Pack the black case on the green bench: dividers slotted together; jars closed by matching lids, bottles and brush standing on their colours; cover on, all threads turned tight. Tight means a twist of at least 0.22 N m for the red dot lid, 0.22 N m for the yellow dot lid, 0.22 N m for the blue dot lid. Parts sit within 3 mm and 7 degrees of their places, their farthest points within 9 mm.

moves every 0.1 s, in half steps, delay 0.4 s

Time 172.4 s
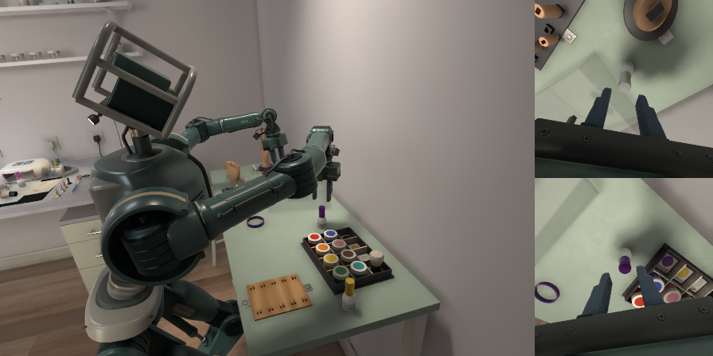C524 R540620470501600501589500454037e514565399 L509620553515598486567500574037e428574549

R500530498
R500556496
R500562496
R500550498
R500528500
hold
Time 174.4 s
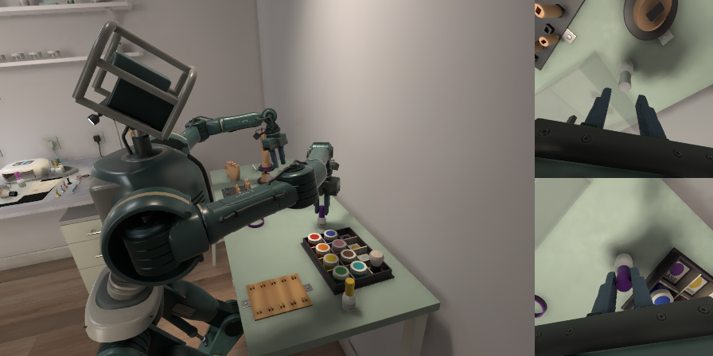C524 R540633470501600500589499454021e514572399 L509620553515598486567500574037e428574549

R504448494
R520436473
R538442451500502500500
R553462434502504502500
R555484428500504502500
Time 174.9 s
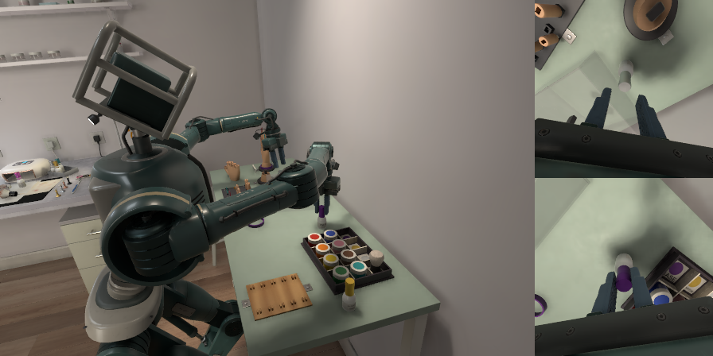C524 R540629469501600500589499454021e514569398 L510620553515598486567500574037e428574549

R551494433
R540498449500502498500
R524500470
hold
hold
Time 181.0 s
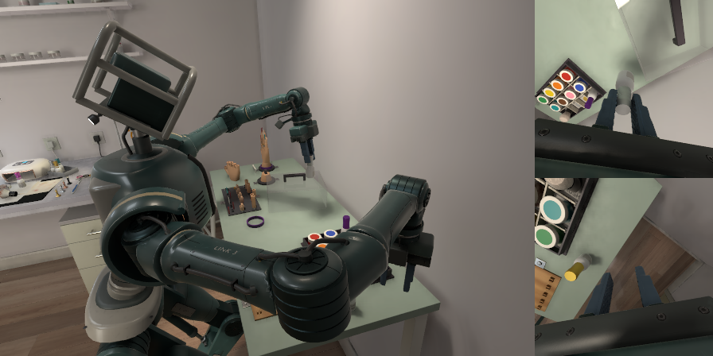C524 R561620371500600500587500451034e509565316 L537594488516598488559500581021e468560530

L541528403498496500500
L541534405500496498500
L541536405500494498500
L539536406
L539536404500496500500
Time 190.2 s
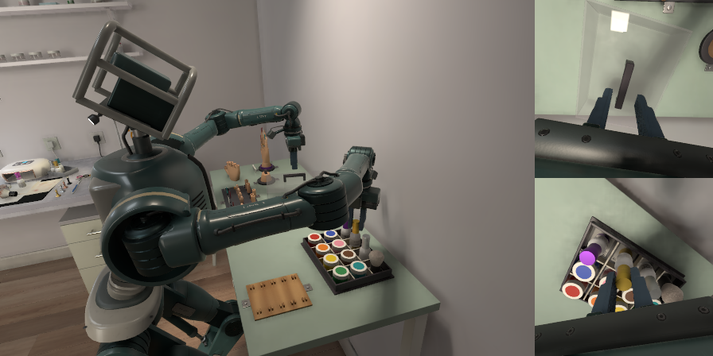C524 R559629436498600499587501451021e523569371 L522610522501600500496500600034e451566542

R500500500
hold
hold
hold
R498470498 L500528500500502500500
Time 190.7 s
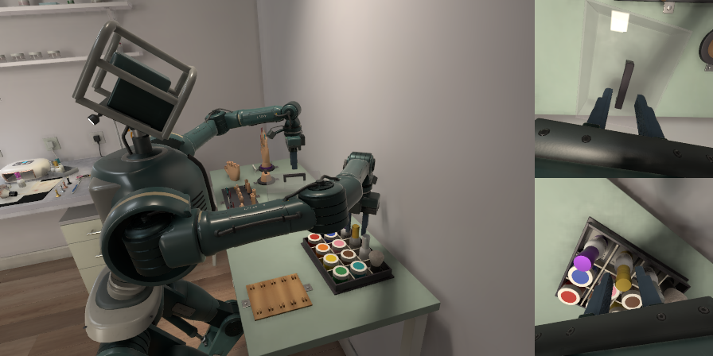C524 R559631436498600499587501451034e523570371 L522610522501600500496500600034e451566542

R490442495500496500500 L500556500500504500500
R461442481500486500500 L498562500500504502500
R428462465500474500500 L500548500500502500466
R411480454500466500500 L500526498
R403492451502464502500
R403500451502464502500e493488429 L500500500
R399502449500464502500
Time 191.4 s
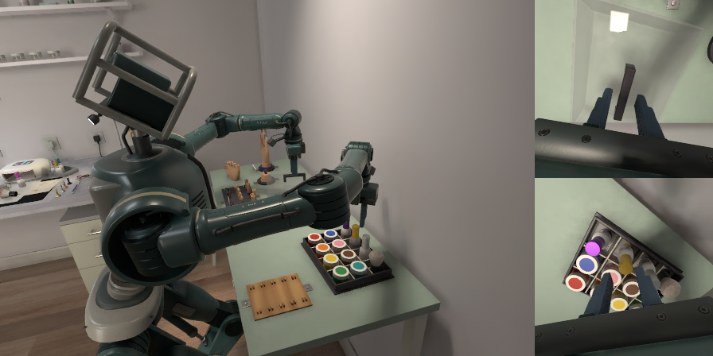C524 R553621434499600499590501457034e523564363 L522620522500600500499500600034e451570542

R399502451500464500500
R403500451500464500500
R403502451500464502500
R405502453500464502500
R413500458500468502500
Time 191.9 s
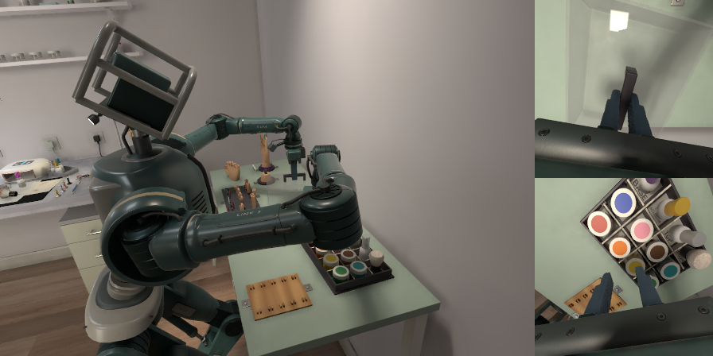C524 R528620421500600499599500489034e521561344 L522623522501600500499500600013e451571543

R430500465500474502500e492496475
R461500479500486502500e493492487
Le498490500
R498502500
R500502500500500500500
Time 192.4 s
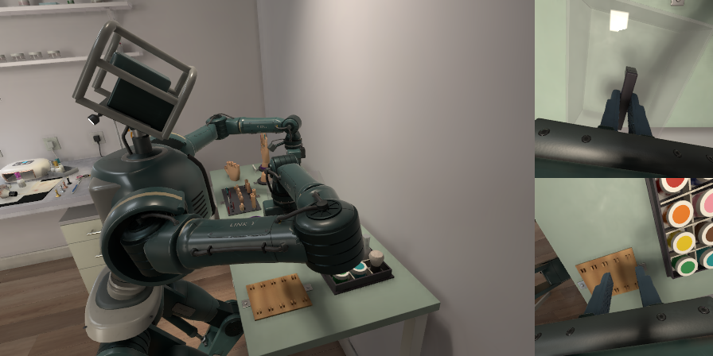C524 R504620409500600500598500520034e518560334 L522623522501600500499500600013e451571543

hold
L500494500
L502468496500502500500
L505440484500506500500
L513426457500518500500
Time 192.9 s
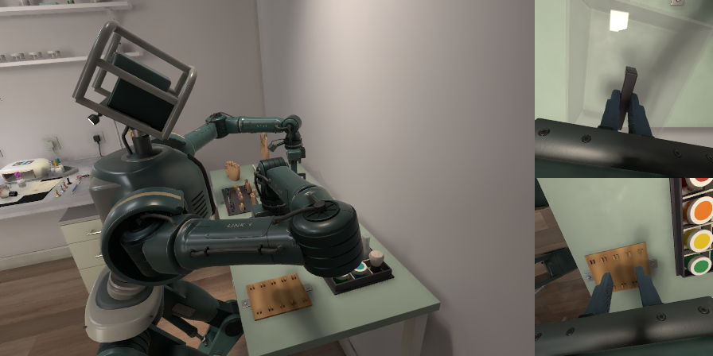C524 R501620407500600500597500524034e518560334 L522623522501600500499500600013e450569542

L519426431500530500500
R500500500 L524430415500538500500
L526436410500540500500
L527442408500540500500
L527446406500540500500
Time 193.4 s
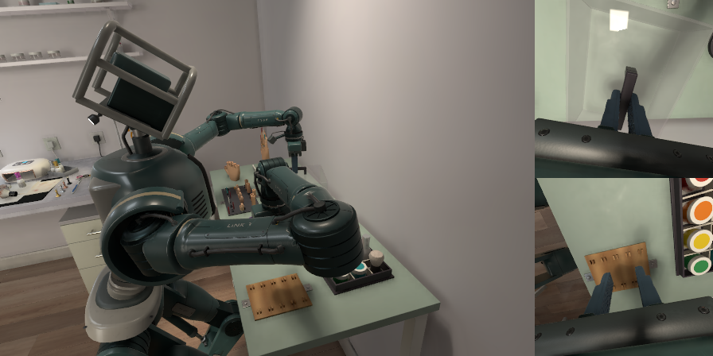C524 R501620407500600500597500524034e518560334 L524611516500600500508500600013e456564539

L529456400500540500500
L529470396500540500500
L529484396498540498500
L531494394498540498500e553486432
L531502394500540500500e551488425
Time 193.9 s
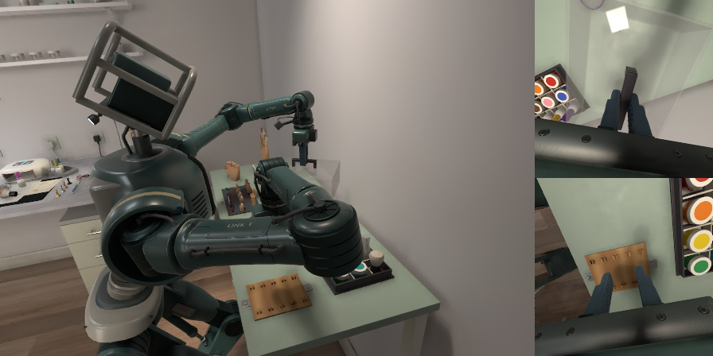C524 R501620407500600500597500524034e518560334 L531595491500600500544500590013e471557527

L530504392500540500500
L529508394500540500500
L529510394500540500500
L530512392500540498500
L529514396498538498500
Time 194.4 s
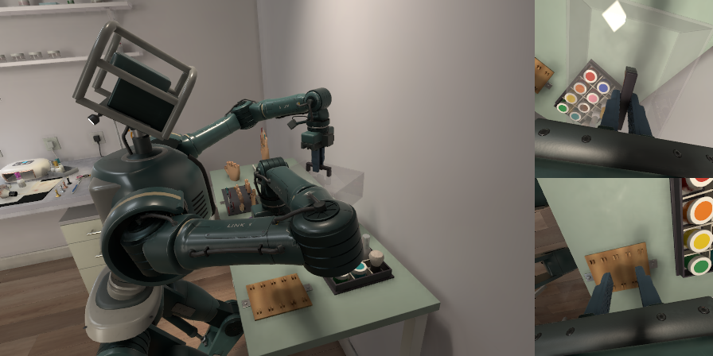C524 R501620407500600500597500524034e518559334 L539592463500600500574500567013e485554507

L526514410500534500500
L521510427500528500500
L511504459
L503500486
L500498502500500498500
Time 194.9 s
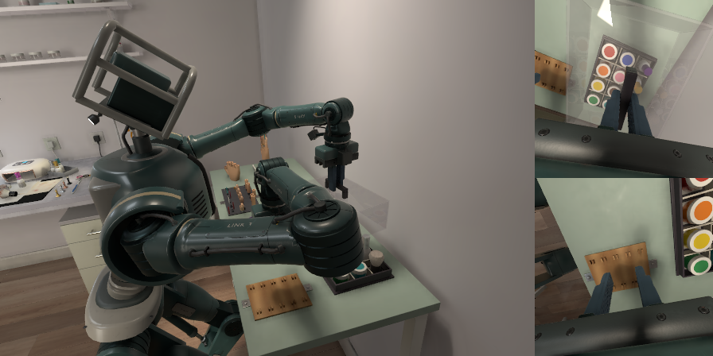C524 R501620407500600500597500524034e518559334 L547596434500600499593500536013e494556482

L500498502
L500498500500500500500
hold
L500500500
L500516500
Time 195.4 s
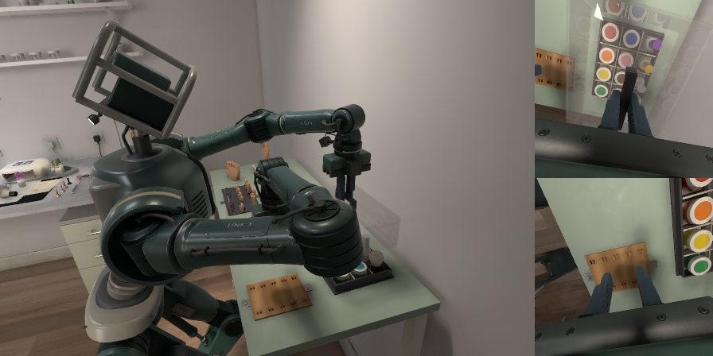C524 R501620407500600500597500524034e518559334 L549597427500600500596500527013e494556476

L500534500498500500500
L500554502
L500564500
L498558498
L500544500
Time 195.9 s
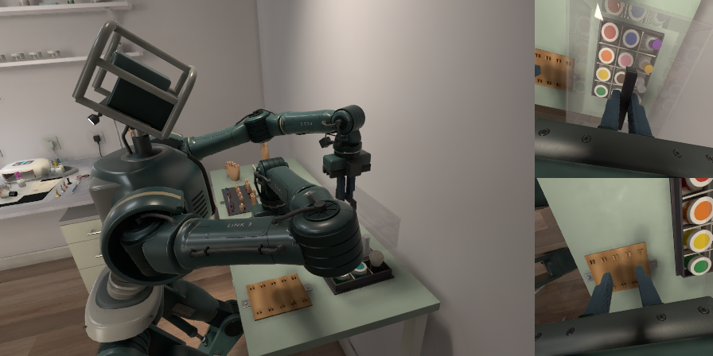C524 R501620407500600500597500524034e518560334 L549600427500600500596500527013e495558477

L500524500
hold
L498498500
hold
hold
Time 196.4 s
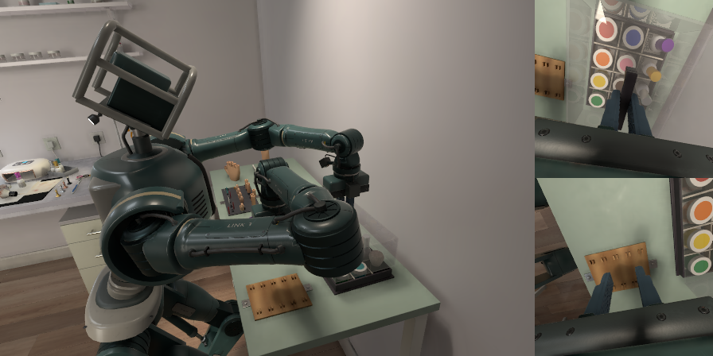C524 R501620407500600500597500524034e518559334 L549614427500600499596500527013e496565479

L500502502
L502506502
L500510500
L500514500
L500520500
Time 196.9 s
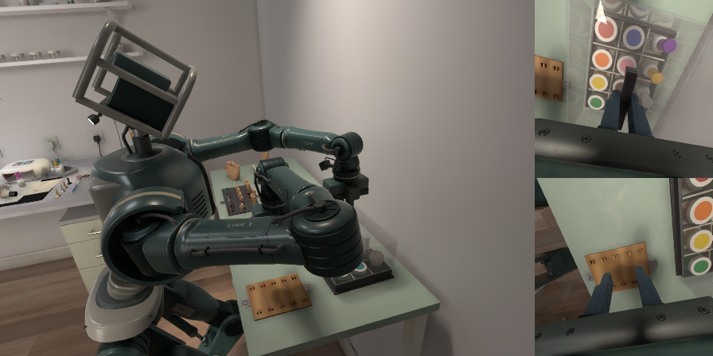C524 R501620407500600500597500524034e518559334 L549615427500600499596500527013e496565480

L500524500
L500520500
L500514500
L500506500
hold
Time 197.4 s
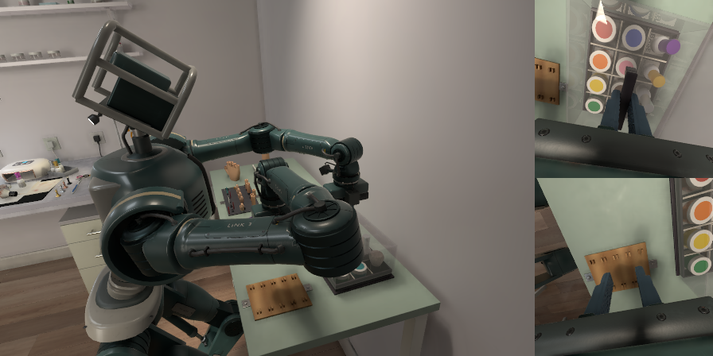C524 R501620407500600500597500524034e518559334 L549620427500600499596500527013e496568480

hold
hold
L500500500498500500521
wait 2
L498500498500500500500
hold
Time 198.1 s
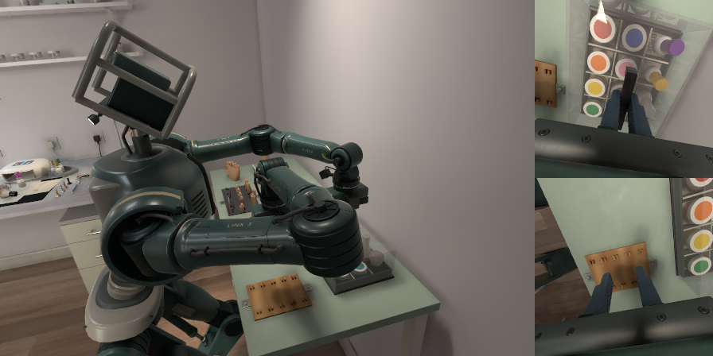C524 R501620407500600500597500524034e518560334 L549621427500600499596500527016e496569480

L500500500
hold
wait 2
L500476500
L500450500
L500426500
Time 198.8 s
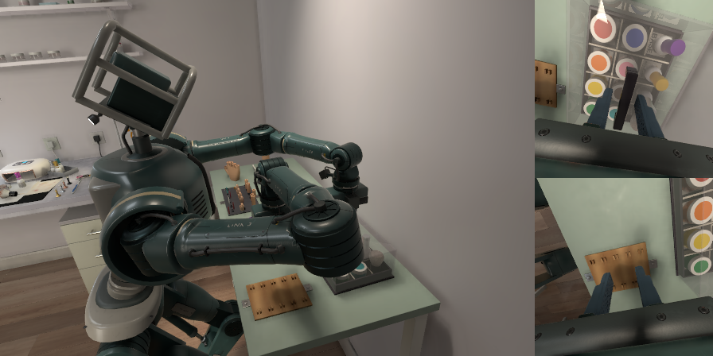C524 R501620407500600500597500524034e518559334 L549621427500600499596500527034e496569480

L500416500
L500420500
L500438500
L500468500
L500488500
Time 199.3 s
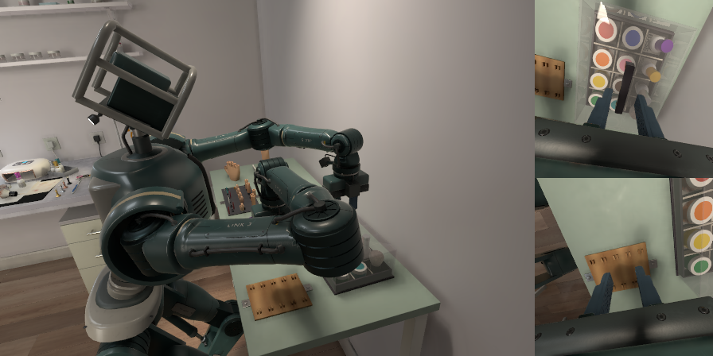C524 R501620407500600500597500524034e518559334 L549607427500600499596500527034e495562479

L500500500
hold
hold
hold
hold
L500502500
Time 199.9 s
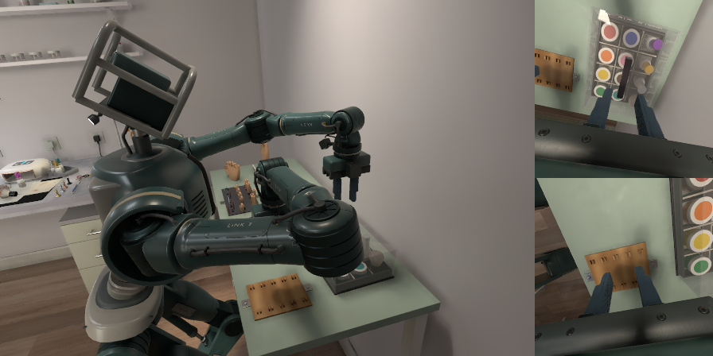C524 R501620407500600500597500524034e518559334 L549599427500600499596500527034e495557477

hold
hold
hold
hold
hold
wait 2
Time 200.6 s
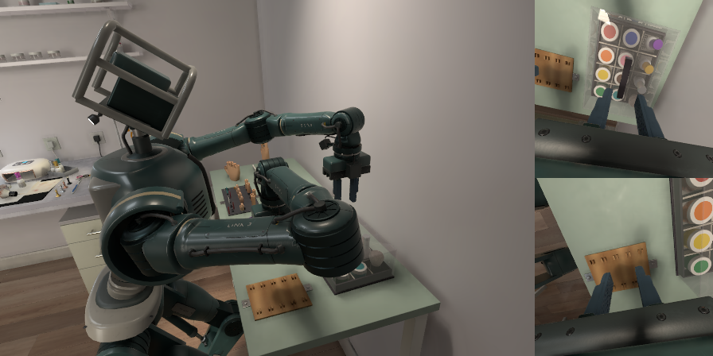C524 R501620407500600500597500524034e518559334 L549599427500600499596500527034e495557477

hold
hold
hold
hold
hold
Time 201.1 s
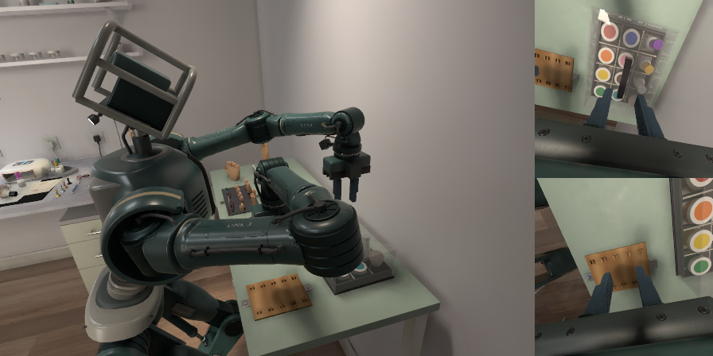C524 R501620407500600500597500524034e518559334 L549599427500600499596500527034e495557477

done
